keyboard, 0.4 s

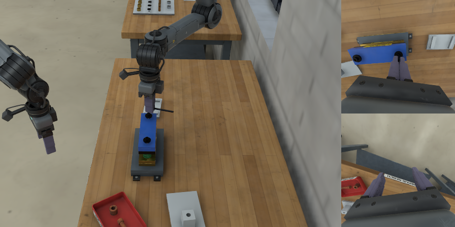R -380 818 886, 0 100 0, -54 0 84, 75. L -55 799 1049, 0 100 -1, 27 0 96, 5. Base. Camera 963, 1 62 79, 100 -2 0

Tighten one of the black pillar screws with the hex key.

L> a2 f2 s3 e37 x5
